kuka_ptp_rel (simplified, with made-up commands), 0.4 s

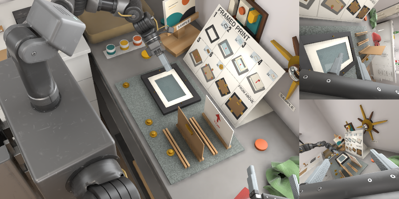R joints -23 75 23 119 -23 29 -92, 471 -363 339, 55 82 -14, 77 -57 -27, 110. L joints 72 51 -94 79 -38 37 -82, 572 259 110, 7 -81 -59, -50 -54 68, 33. Torso joints 754. Base. Camera 4 -521 1165, 32 51 -80, 85 -52 0

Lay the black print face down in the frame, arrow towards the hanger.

R: PTP_REL {A1 0.07, A2 0.05, A3 -0.13, A4 -0.04, A5 0.06, A6 0.00, A7 0.02}
L: PTP_REL {A1 2.50, A2 -4.74, A3 -2.59, A4 -1.35, A5 2.28, A6 1.04, A7 -12.38}
